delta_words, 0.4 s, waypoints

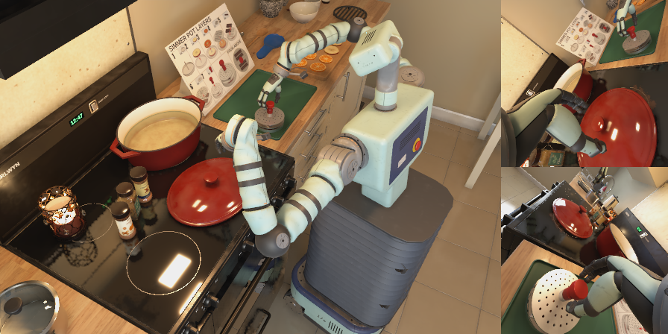R 80 985 1300, 0 100 2, -82 1 -57, 45, tips 13 11 105, 20 68 105, 5 68 105. L -60 890 912, 0 100 0, 54 0 -84, 62, tips 13 -2 104, 20 -77 106, 5 -76 105. Base. Camera 1996, 0 71 70, 100 -1 0

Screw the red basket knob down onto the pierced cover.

R left 1 down 1 near 1 tipnear 1 ccw 37 close 13t500506500i500494500m500494500 L right 0t501501501i500500500m500500500 B500500500
